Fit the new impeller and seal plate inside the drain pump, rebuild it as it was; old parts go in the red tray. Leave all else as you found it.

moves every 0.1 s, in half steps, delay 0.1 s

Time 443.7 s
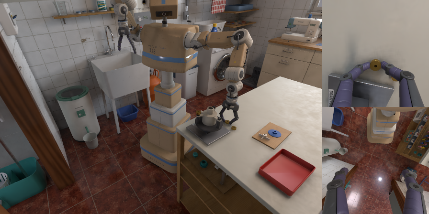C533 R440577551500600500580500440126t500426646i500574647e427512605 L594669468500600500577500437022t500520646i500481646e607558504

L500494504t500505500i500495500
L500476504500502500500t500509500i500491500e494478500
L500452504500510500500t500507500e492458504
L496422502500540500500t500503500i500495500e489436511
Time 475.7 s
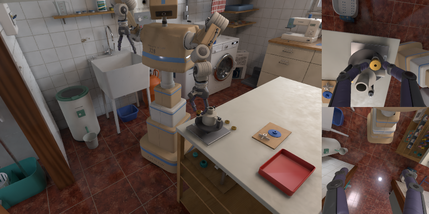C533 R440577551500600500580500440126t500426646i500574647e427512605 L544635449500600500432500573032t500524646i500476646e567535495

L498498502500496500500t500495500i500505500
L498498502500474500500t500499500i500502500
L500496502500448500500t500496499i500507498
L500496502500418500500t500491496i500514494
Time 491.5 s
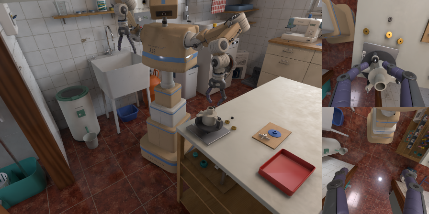C533 R440577551500600500580500440126t500426646i500574647e427512605 L569633465500600500574500433031t500524646i500476646e599539506

L500522504t500496499i500505499
L500518504t500500501i500499500
L500512504
Li500498501
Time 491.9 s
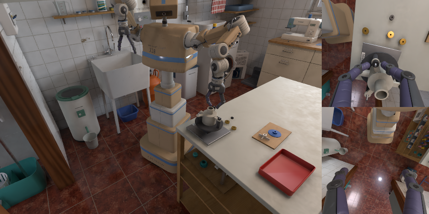C533 R440577551500600500580500440126t500426646i500574647e427512605 L569638466500600500574500433025t500521646i500479646e599542504

Lt500501500
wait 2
Lt500494500i500505500
hold
Lt500494500i500506500
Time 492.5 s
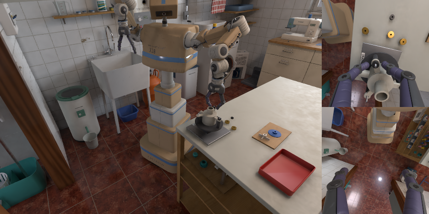C533 R440577551500600500580500440126t500426646i500574647e427512605 L569639466500600500574500433026t500522646i500478647e599542504

Lt500494500i500506500
Lt500494500i500506500
Lt500499500i500506500
Lt500496498i500505498
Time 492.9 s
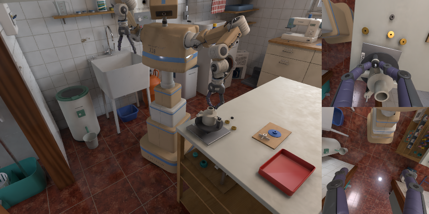C533 R440577551500600500580500440126t500426646i500574647e427512605 L569639465500600500574500433014t500515647i500484647e599542504

Lt500493496i500510495
L500494504t500489495i500513493
L500490504i500513494
L500484504
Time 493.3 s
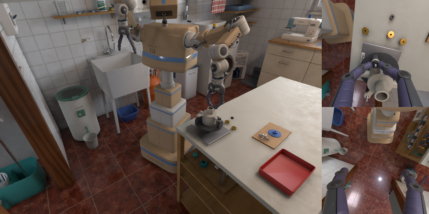C533 R440577551500600500580500440126t500426646i500574647e427512605 L569639466500600500574500433012t500514646i500485647e599542504

L500480504
L500478504
L500476504
L500476502
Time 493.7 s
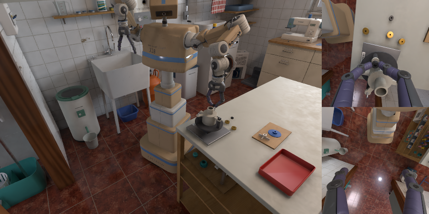C533 R440577551500600500580500440126t500426646i500574647e427512605 L569636466500600500575500433011t500514646i500486646e599541505

L500478502
L500486504
hold
hold
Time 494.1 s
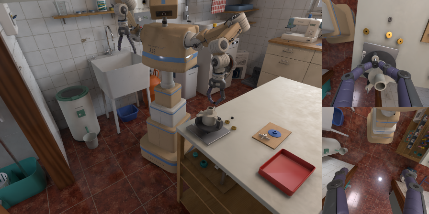C533 R440577551500600500580500440126t500426646i500574647e427512604 L569632466500600500575500433011t500514646i500486646e599539506

L517504515500488500500
L536512530500474500500
L560526547500450500500
L573542558500428500500e564534545
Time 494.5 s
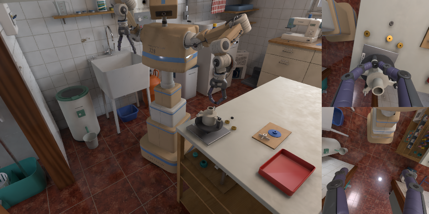C533 R440577551500600500580500440126t500426646i500574647e427512604 L573634468500600500580500441011t500514646i500486646e603541508

L567568559500410500500e548524540
L557586549500402500500
L538602536502406500500
L523604523502416498500
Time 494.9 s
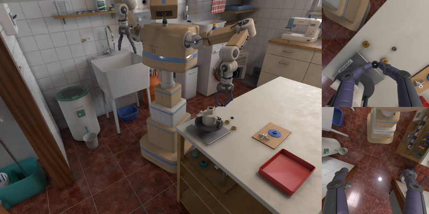C533 R440577551500600500580500440126t500426646i500574647e427512605 L585645478499600500599501488011t500514646i500486646e614548516

L513588513500440498500
L506560508498466498500
L502536506500486500500
L500520504500496500500
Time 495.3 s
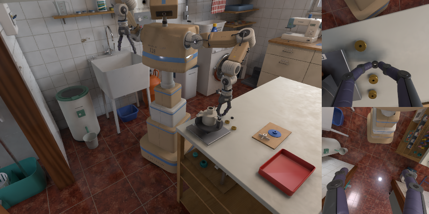C533 R440577550500600500580500440126t500426646i500574647e427512604 L590665481500600501592500540011t500514646i500486646e616560513

L498508504
hold
hold
Lt500496499i500507498
Lt500501500i500501500
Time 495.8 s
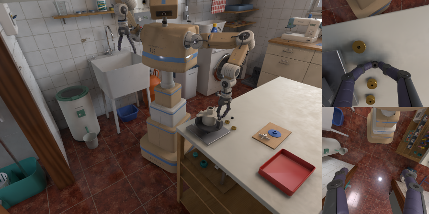C533 R440577551500600500580500440126t500426646i500574647e427512604 L590669482500600500590500544011t500513646i500485646e616562513

Lt500502500i500498500
L500496502t500504500i500496500
L500478502t500510500i500491500
L500450502t500511500i500490500
L496416496500504500500t500507500i500494500
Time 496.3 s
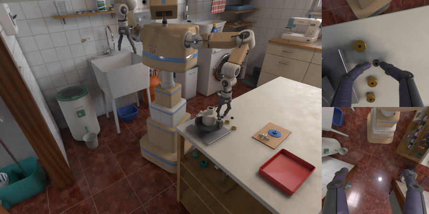C533 R440577550500600500580500440126t500426646i500574647e427512604 L590667482500600501590500544025t500521646i500480646e616561513

L493392488500508500500t500502500
L487386473500510500500
L478390455500512500500t500499500i500501500e484474491
L471410435500512500500e466488466
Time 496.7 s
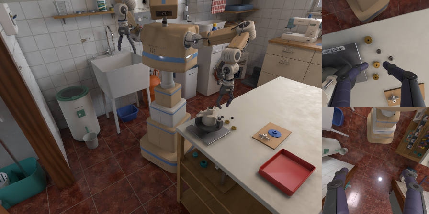C533 R440577551500600500580500440126t500426646i500574647e427512605 L588645477500600500592500539033t500525646i500476646e615550516

L466426422500512500500e439466451
L458448412502512500500e409448439
L449462400500512500500e386454432
L447476397498512502500
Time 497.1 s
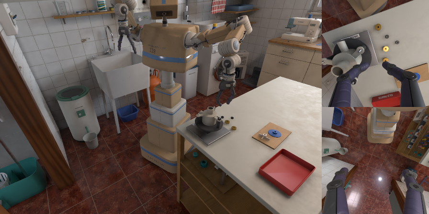C533 R440577551500600500580500440126t500426646i500574647e427512604 L580632459501600501595499530031t500525646i500476646e603542507

L449484396498512502500
L462498422498508502500
L476510451498506500500
L491510476
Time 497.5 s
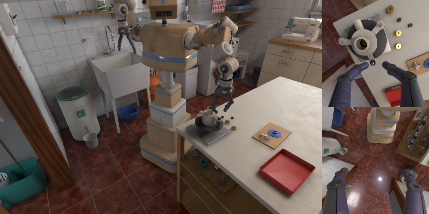C533 R440577550500600500580500440126t500426646i500574647e427512605 L570630440500600502597500524031t500525646i500476646e579541495

hold
L500496502
hold
Lt500498500i500502500
